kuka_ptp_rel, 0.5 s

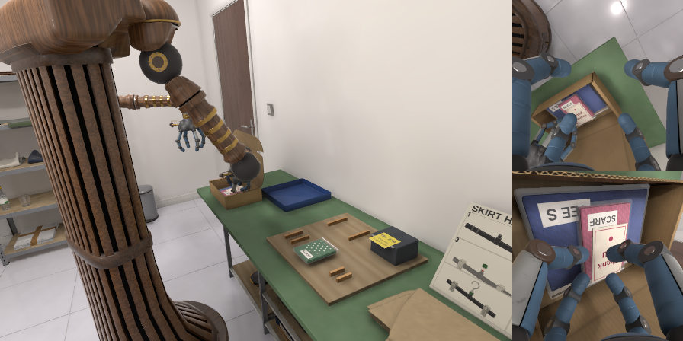R joints 42 32 -91 86 44 -53 22, 649 69 81, 24 52 -82, 88 23 41, 40, tips 0 -29 179, 30 0 179, 0 30 179, -30 0 179. L joints 69 73 -100 109 70 -87 -61, 606 377 297, 0 0 -100, 22 97 0, 100, tips 0 60 179, 59 0 179, 0 -59 179, -59 0 179. Torso joints 539. Base. Camera -478 -1098 710, 71 63 -32, 64 -76 -8

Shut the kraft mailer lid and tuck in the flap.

R: PTP_REL {A1 0.51, A2 -0.01, A3 -0.15, A4 0.44, A5 0.03, A6 -0.32, A7 -0.09}
R: GRIP(40.3)
L: GRIP(100.0)
